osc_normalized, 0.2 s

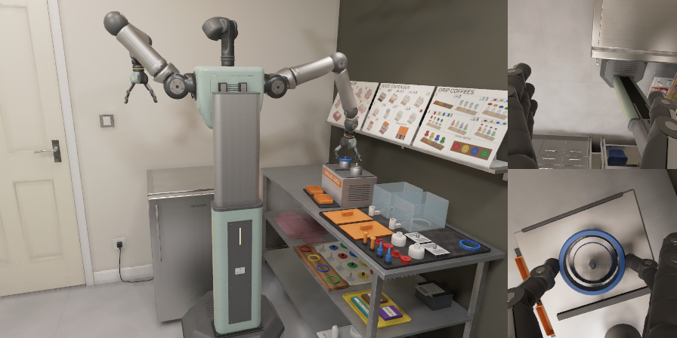R 203 -745 226, 34 -13 -93, -37 -93 0, 72, tips 0 -46 145, 23 84 143, 0 44 146, -23 85 143. L 391 399 564, 0 0 -100, 0 -100 0, 126, tips 0 76 145, 23 -74 147, 0 -74 147, -23 -74 147. Base. Camera -1610 358 728, 92 -27 -27, -28 -96 1

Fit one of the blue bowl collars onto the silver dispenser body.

[-0.001, 0.002, -0.035, 0.000, 0.000, 0.000, 0.09, 0.000, 0.000, 0.000, 0.000, 0.000, 0.000, 0.000, 0.000, 0.000, 0.000, 0.000, 0.000, 0.000, 0.000, 0.000, 0.000, 0.000, 0.000, -1.00, 0.000, 0.000, 0.000, 0.000, 0.000, 0.000, 0.000, 0.000, 0.000, 0.000, 0.000, 0.000, 0.000, 0.000, 0.000]
